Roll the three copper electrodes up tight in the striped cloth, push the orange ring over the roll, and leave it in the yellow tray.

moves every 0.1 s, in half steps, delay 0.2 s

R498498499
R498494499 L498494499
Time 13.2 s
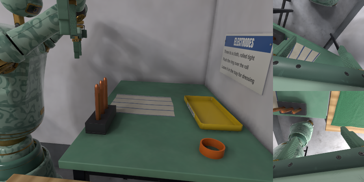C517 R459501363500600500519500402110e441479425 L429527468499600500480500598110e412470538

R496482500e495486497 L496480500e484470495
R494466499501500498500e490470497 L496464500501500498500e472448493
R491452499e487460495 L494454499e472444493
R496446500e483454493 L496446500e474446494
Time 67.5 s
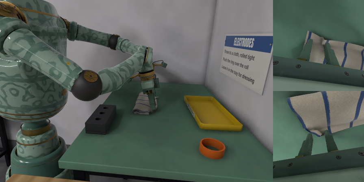C517 R522576431525597497512500599031e464536377 L526576475525597497488500401031e467511532

R518440481498504496511 L499444497497486501507
R526450451494516487500 L489456496495468504500
R539468421488528477511 L481474496494450506507
R546478404485532475500 L478484494493444508500
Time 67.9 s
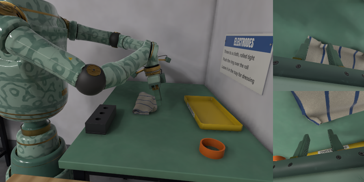C517 R528566427528596495515501599048e467530375 L528566475525597497497498400044e469506531

R545480403485532475511 L474488494492444509507e507472492
R543482402484532472500 L473488491495444509500e507472488
R543486402484532472507 L475490488495444509508e506480485
R543494402485530475500 L471496478490444510500
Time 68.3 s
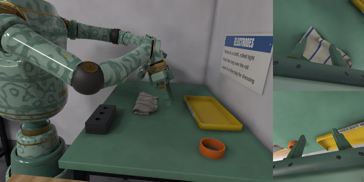C517 R538561406542587476539506592070e466529367 L523563474519598502539494408058e470500530

R540502403485530475506 L470500469486444513509
R540506403484532472500 L469508459485446514500
R540508403484532472507 L469512450483448513508
R538510402484532472500 L469514445483448513500
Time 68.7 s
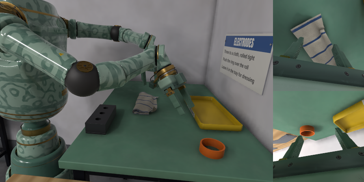C517 R547561385550574455561506579083e465528362 L517562468509600500575493434075e471499526

R536508410486528476500 L470514443482448515509
R522504446491518483500 L470514443482446515500
R505500484 L473512447483450513500
L483506469489470507500
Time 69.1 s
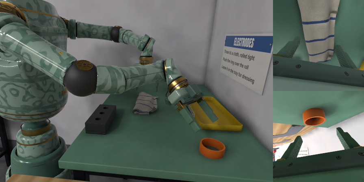C517 R555562364550559437578501563090e466527362 L510566456500599489595497470092e472501522

L493502492
hold
hold
hold
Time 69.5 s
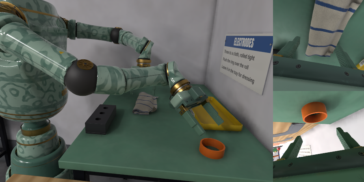C517 R556562364551557436579499562090e466527362 L507567450498598483599500489092e472502521

hold
L498498499
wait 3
R504520493 L502522501
R508540486 L503544499
R508546486 L503544499
